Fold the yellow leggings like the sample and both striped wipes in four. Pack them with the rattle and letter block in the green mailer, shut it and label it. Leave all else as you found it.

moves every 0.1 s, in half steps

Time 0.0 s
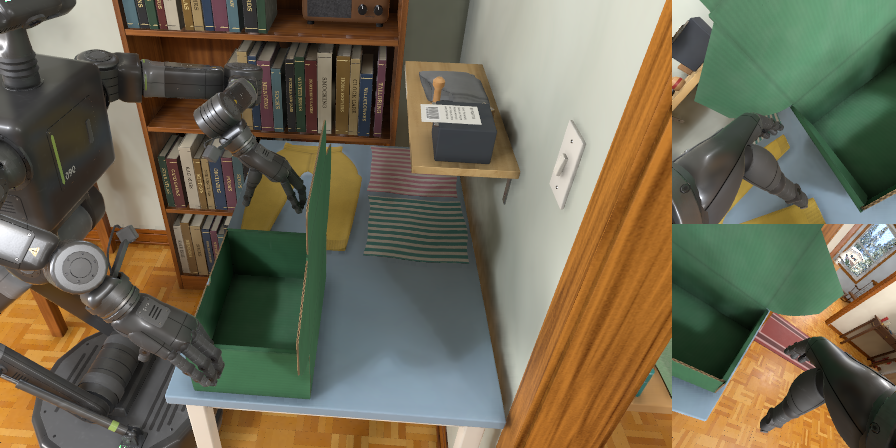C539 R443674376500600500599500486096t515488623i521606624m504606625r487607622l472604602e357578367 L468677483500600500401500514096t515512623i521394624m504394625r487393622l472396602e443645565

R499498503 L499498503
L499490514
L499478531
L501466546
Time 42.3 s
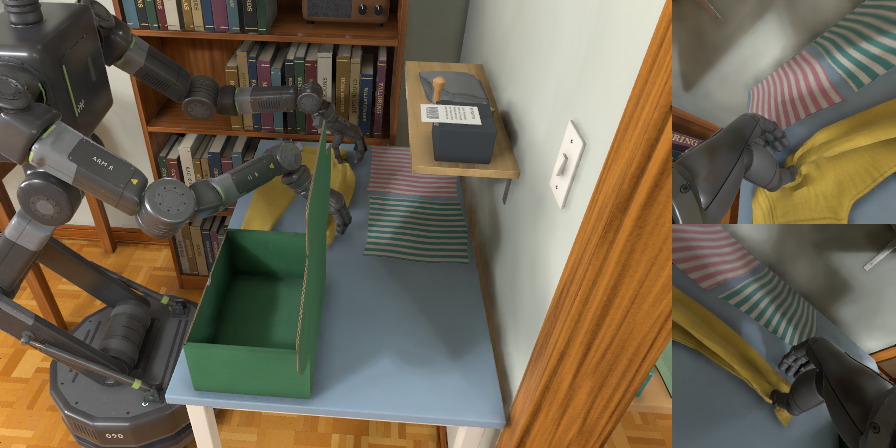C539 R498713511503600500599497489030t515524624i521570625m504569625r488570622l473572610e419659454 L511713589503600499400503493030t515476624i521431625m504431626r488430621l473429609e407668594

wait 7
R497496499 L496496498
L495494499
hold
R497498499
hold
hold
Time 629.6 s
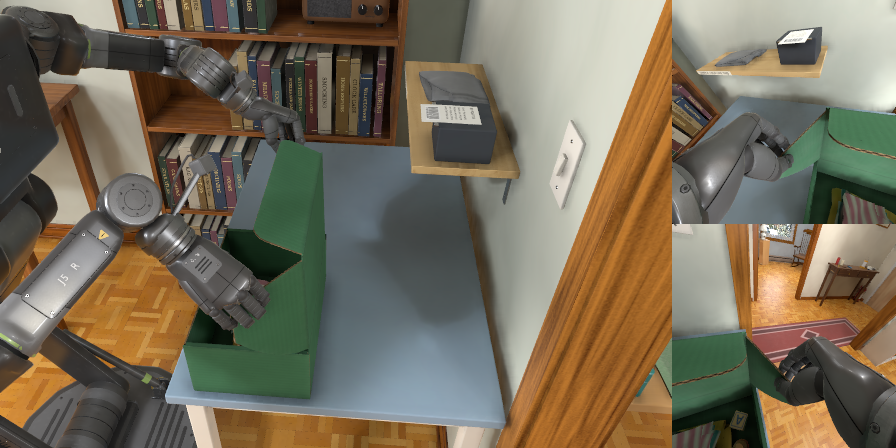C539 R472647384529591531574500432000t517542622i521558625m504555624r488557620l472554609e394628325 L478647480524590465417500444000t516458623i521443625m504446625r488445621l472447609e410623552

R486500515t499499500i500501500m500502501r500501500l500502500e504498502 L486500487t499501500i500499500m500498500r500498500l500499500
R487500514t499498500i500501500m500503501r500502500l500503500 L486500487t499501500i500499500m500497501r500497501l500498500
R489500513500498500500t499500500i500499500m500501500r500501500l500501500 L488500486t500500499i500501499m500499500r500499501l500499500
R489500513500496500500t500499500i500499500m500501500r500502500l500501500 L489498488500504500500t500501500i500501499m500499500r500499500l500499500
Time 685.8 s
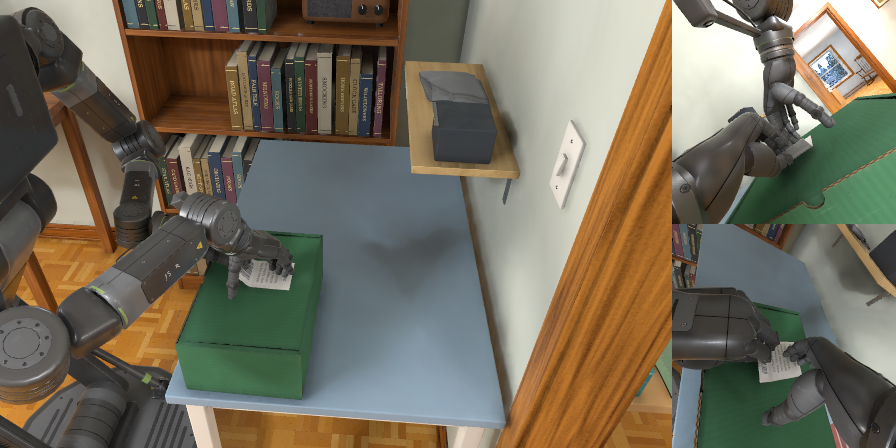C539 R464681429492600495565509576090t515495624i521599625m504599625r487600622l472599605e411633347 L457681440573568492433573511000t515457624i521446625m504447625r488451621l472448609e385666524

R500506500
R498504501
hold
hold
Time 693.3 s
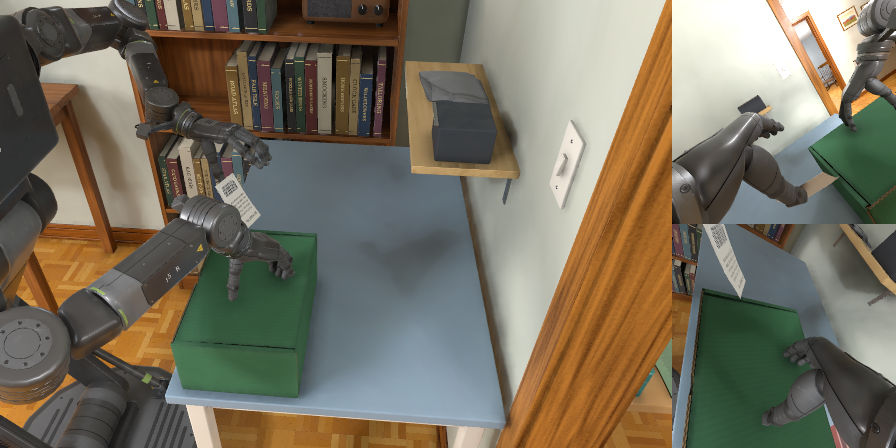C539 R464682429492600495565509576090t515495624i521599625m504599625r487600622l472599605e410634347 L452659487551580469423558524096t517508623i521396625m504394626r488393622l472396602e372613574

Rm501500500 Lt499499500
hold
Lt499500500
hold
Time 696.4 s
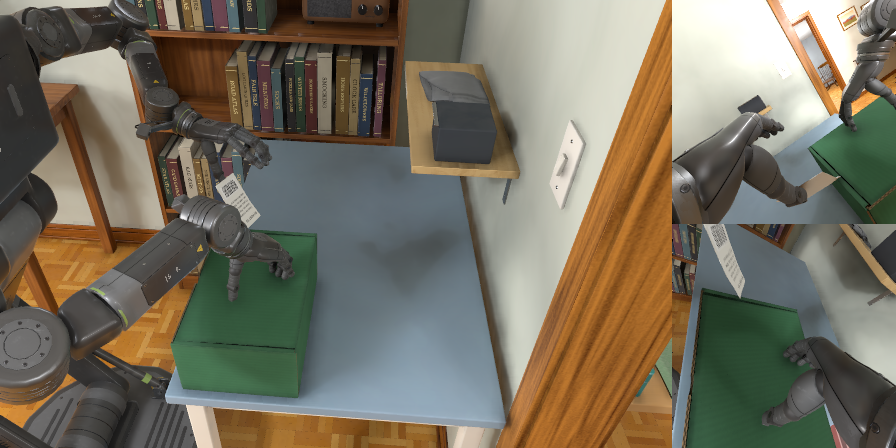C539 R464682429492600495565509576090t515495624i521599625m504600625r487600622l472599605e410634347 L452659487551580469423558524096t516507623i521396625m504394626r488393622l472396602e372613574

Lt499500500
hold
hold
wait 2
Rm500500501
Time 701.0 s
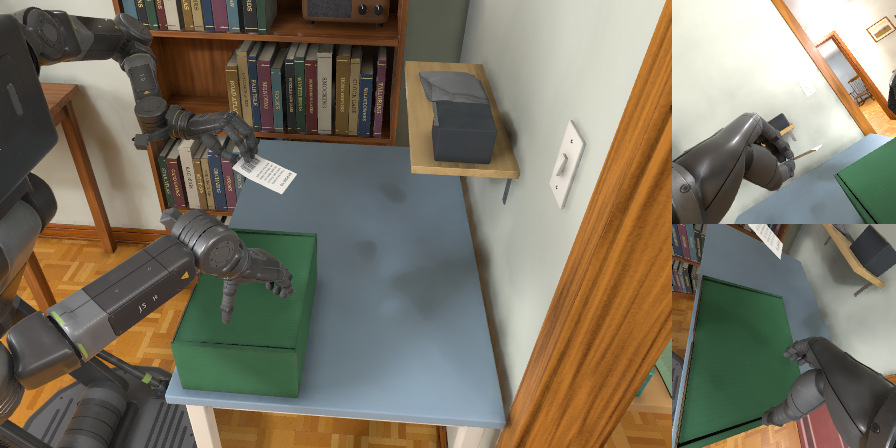C539 R466673408490599497563509577090t515495624i521599625m504600626r487600622l472599605e404627333 L456649486573564475437577513000t516468622i520455622m504452623r487450622l472449610e373621572

Lt499501503i501480504m500489501r500487499l500486500
Li500484502l500485500
Lt499501502i500495500m500494501l501493499
hold
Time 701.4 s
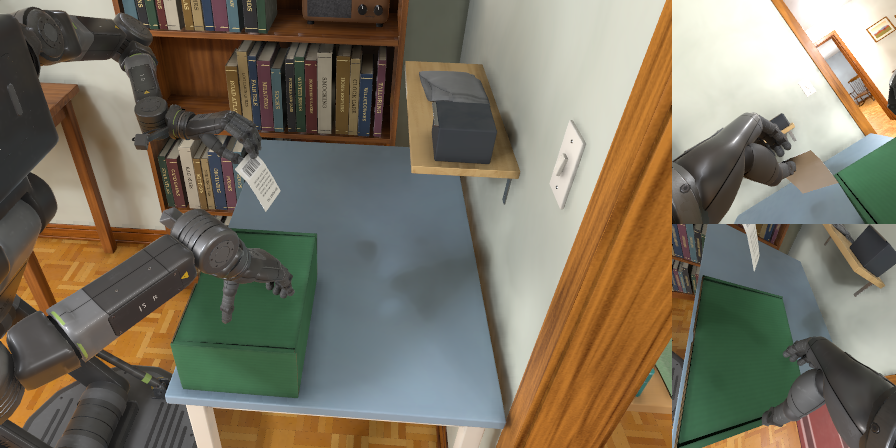C539 R466673408490599497563509577090t515495624i521599625m504600626r487600622l472599605e404627333 L456649486573564475437577513016t515469625i521437625m504441624r487438621l472435609e374621572

hold
Lt500499500
hold
Lt501499499
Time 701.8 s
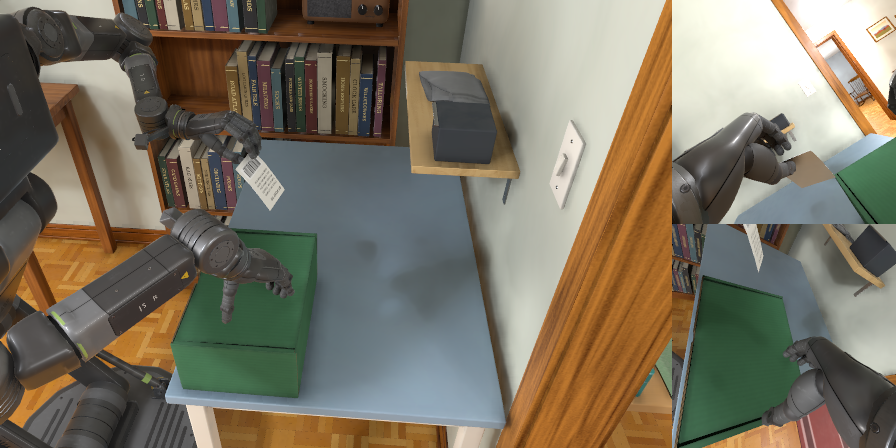C539 R466673408490599497563509577090t515495624i521599625m504600626r487600622l472599605e404627333 L456649486573564475437577513016t514469626i521437625m504438625r487437621l473435609e374621572

hold
hold
Lt500500499
hold
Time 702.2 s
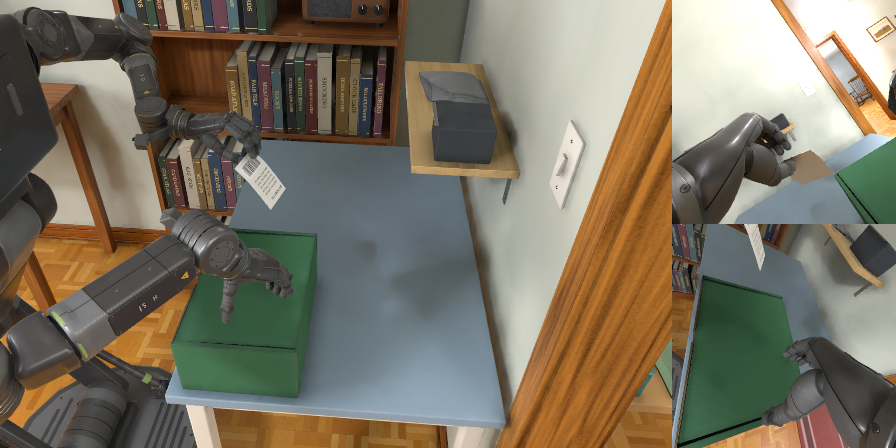C539 R466673408490599497563509577090t515495624i521599625m504600626r487600622l472599605e404627333 L456649486573564475437577513016t515468624i521437625m504438625r487437621l473435609e374621572

hold
hold
hold
L500502479497494495500
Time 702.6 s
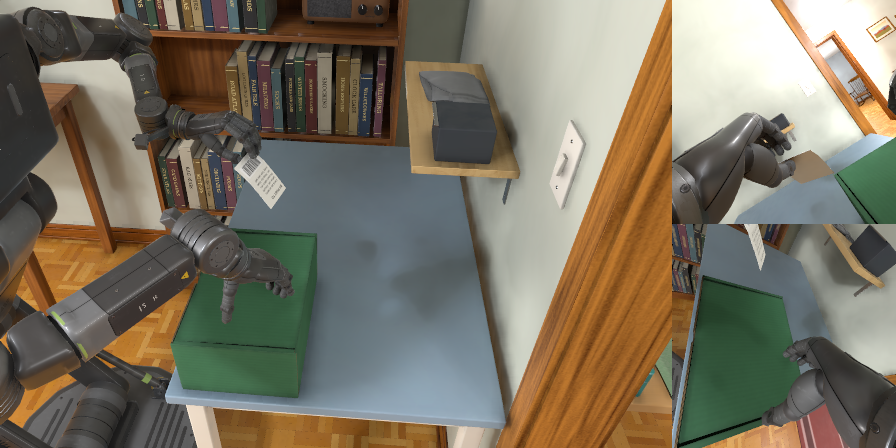C539 R466673408490599497563509577090t515495624i521599625m504600626r487600622l472599605e404627333 L456649486573564476437577513016t515468624i521437625m504438625r487437621l473435609e374621572

L500506461494488490500t500501500
L501510446490484487500
L501510446492482486500
L501510446492482486500
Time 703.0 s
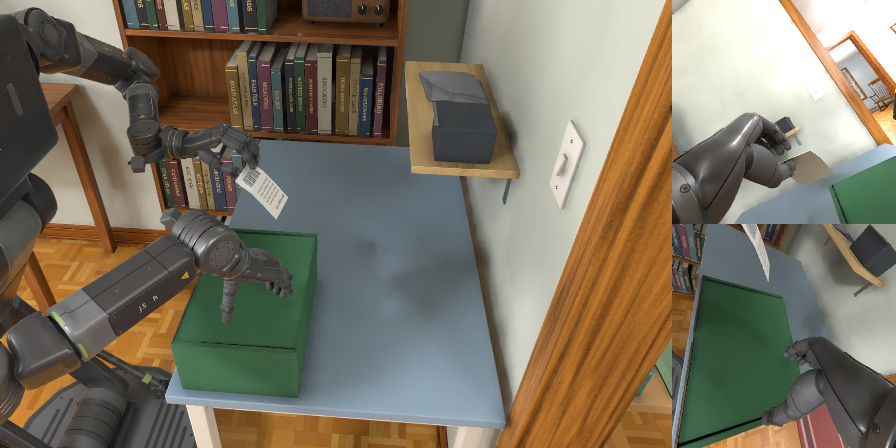C539 R466673408490599497563509577090t515495624i521599625m504600626r487600622l472599605e404627333 L457651476581556481444583502017t515469624i521437625m504438625r487437621l473435609e377638562

L501510449492482486500
L502510448490482487500t500500501e514580423
L502510448492484486500e514570423
L502510451494490490500e511554434
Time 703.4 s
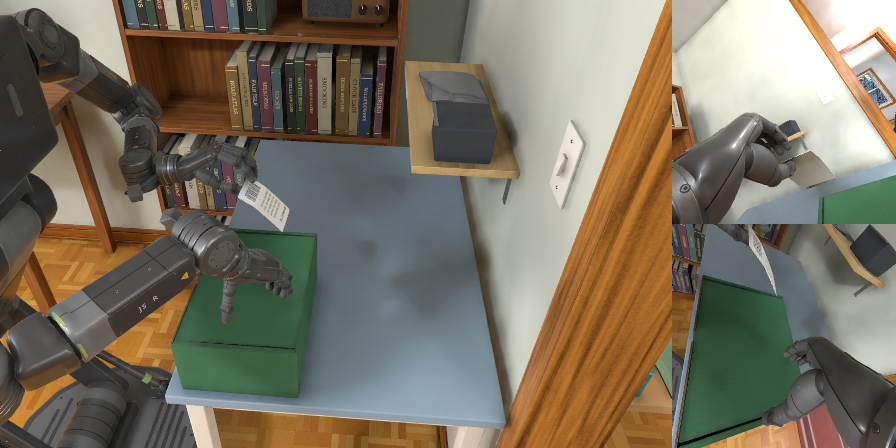C539 R466673408490599497563509577090t515495624i521599625m504600626r487600622l472599605e404627333 L458653466587547487452587491017t515469625i521437625m504438625r487437621l473435609e379654548

L501512453498494492500t500499500e508540445
L500514456
L503514457500498496500
L503514457500498496500
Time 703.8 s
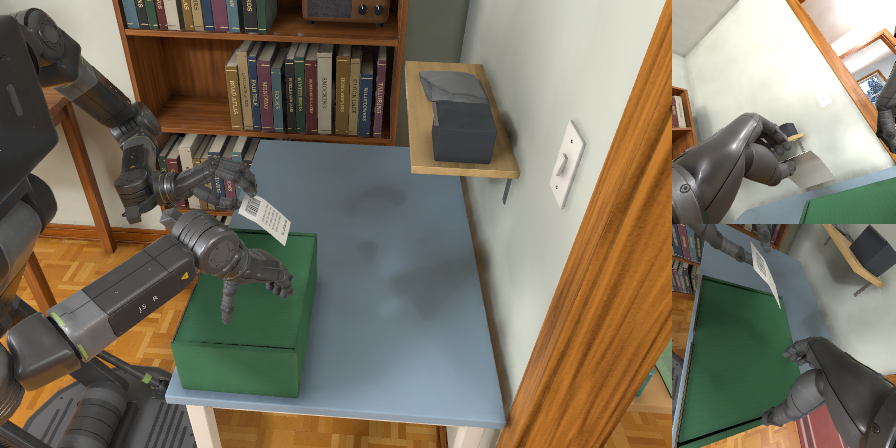C539 R466673408490599497563509577090t515495624i521599625m504600626r487600622l472599605e404627333 L459656458589544489455589489016t515469625i521437625m504438625r487437621l473435609e380661537

L502514455499498494500
L502514455
L503514457500500496500
L503514457500500496500
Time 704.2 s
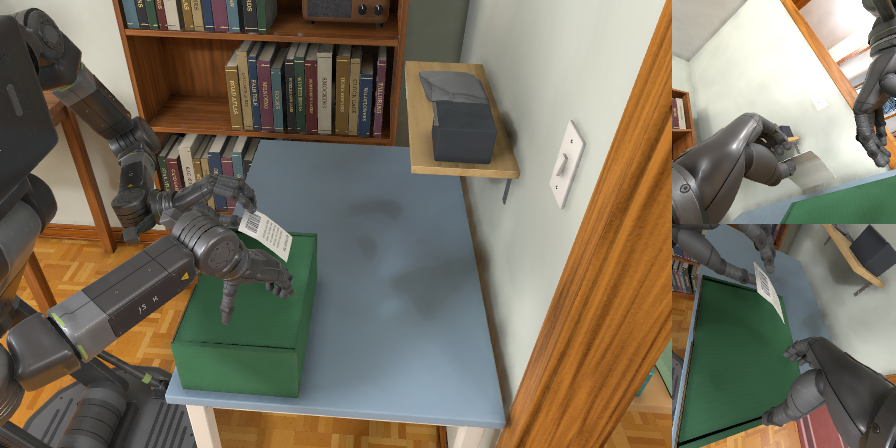C539 R466673408490599497563509577090t515495624i521599625m504600626r487600622l472599605e404627333 L459659450591541490458590489016t515469625i521437625m504438625r487437621l473435609e381666528

L501514458499498494500e512512456
L501514458499498494500t500499499
L502514460500498496500
L501520474
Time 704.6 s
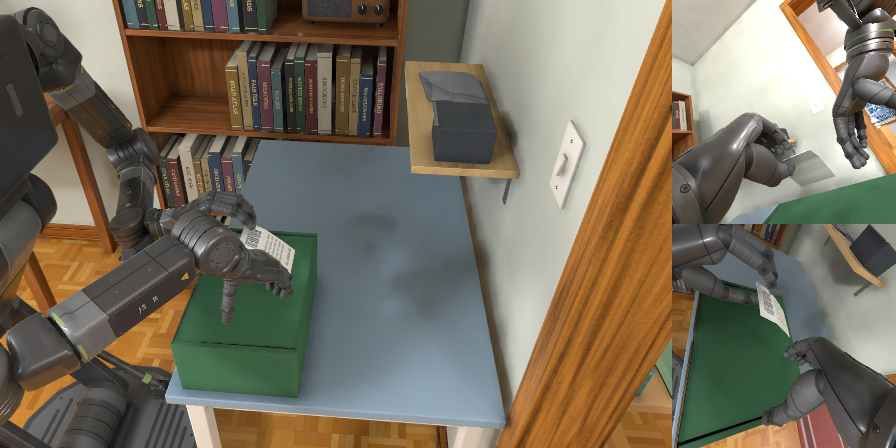C539 R466673408490599497563509577090t515495624i521599625m504600626r487600622l472599605e404627333 L460662441592538491461591488015t515468624i521437625m504438625r487437621l473435609e383668519

L500522491
L498516501t500501500
hold
hold
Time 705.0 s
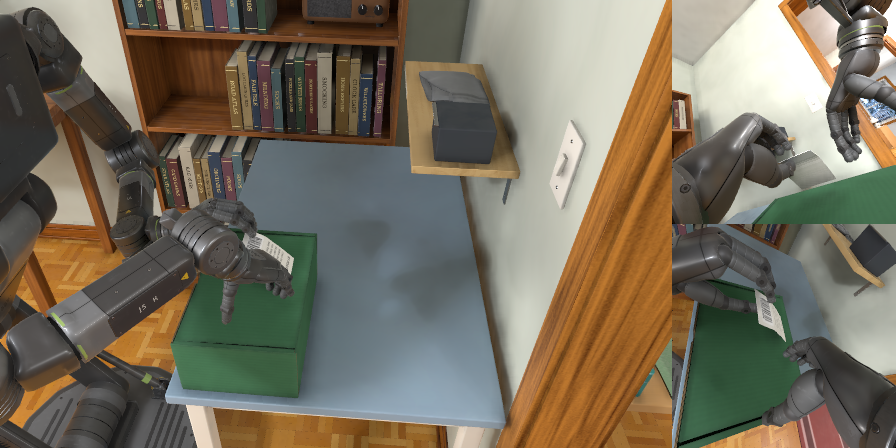C539 R466673408490599497563509577090t515495624i521599625m504600626r487600622l472599605e404627333 L460665440592538491462592488016t515469624i521437625m504438625r487437621l473435609e383669517

hold
hold
hold
L498498504
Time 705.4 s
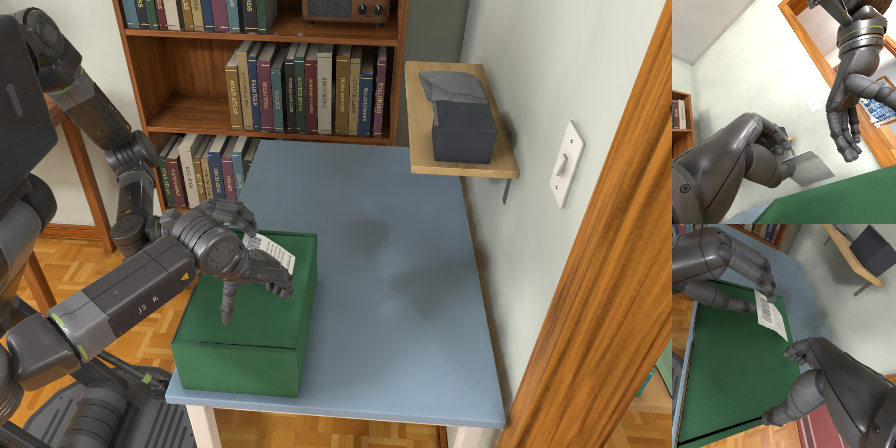C539 R466673408490599497563509577090t515495624i521599625m504600626r487600622l472599605e404627333 L460665440592538491461591488016t515469624i521437625m504438625r487437621l473435609e383669517

L499498505
Lt501500501
hold
hold
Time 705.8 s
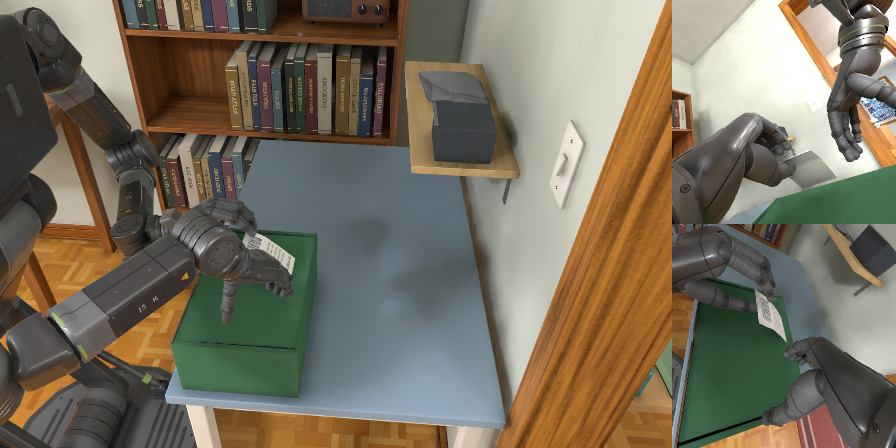C539 R466673408490599497563509577090t515495624i521599625m504600626r487600622l472599605e404627333 L460665440592538491461591488016t516469625i521437625m504438625r487437621l473435609e383669518

hold
hold
R499498505 L499504503t499500500
R500500512 L498512504501500502500
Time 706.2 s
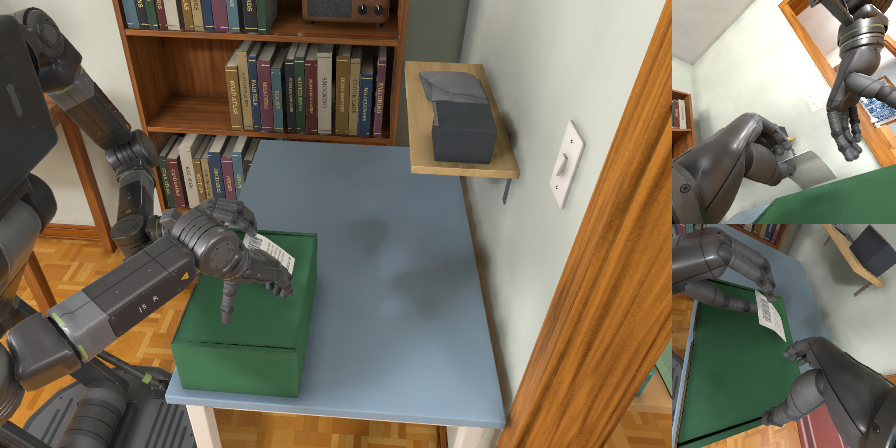C539 R466673408490599497563509577090t515495624i521599625m504600626r487600622l472599605e404627333 L460666440592538491461591488016t515469625i521437625m504438625r487437621l473435609e383669518

R499500514 L498514504501500506500
R499500514 L497512502501500511500
R501500513 L494510501501500513500t500500499
R501500513 L493508500501500513500
